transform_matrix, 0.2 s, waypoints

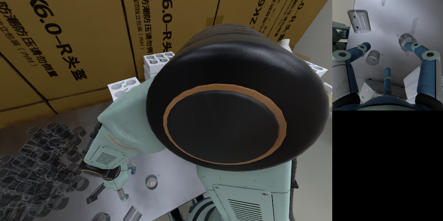R 236 296 921, 0 -1 -100, 100 2 0, 85, tips 0 -51 146, 43 25 147, -44 25 147. Base. Head -22 47. Camera 48 180 1505, 63 -26 -73, -38 -93 0
matrix: -0.017 1.000 -0.004 0.236 1.000 0.017 -0.007 0.296 -0.007 -0.004 -1.000 0.921; gripper: 0.085; thumb: 0.000 -0.051 0.146; index: 0.043 0.025 0.147; middle: -0.044 0.025 0.147
base: 0.000 0.000 0.000
head: -0.387 0.820

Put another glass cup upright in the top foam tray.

matrix: -0.019 1.000 -0.005 0.234 1.000 0.019 -0.001 0.301 -0.001 -0.005 -1.000 0.918; gripper: 0.086; index: 0.044 0.025 0.147; middle: -0.044 0.026 0.146
